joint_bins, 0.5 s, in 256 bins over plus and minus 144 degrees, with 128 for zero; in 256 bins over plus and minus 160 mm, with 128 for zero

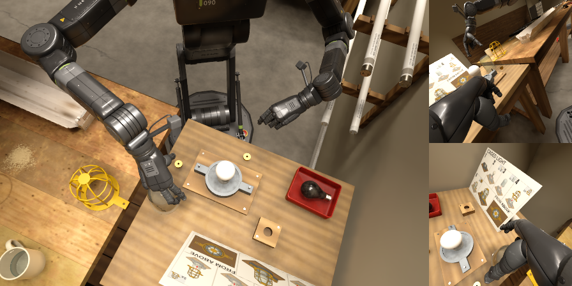R joints 77 52 -76 93 77 -60 46, 543 -205 184, -15 34 -93, 99 5 -14, 96, tips 15 -12 123, 24 105 124, 6 106 125, -10 40 66, -21 40 59. L joints 10 42 -23 113 85 -63 -39, 346 121 59, -6 -35 -94, -36 88 -31, 27, tips 15 -18 124, 16 -76 125, 6 -44 74, -10 -40 66, -22 -39 60. Torso joints 391. Base. Camera 789 -173 947, -39 10 -91, 17 99 4

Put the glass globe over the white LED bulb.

121 128 134 115 148 129 88 255 128 128 128 128 128 128 128 128 128 128 128 128 128 128 128 128 128 128 128 128 128 128 73 128 128 128 128 128 128 128 128 128 128 128 128 128 128 128 128 128 128 128
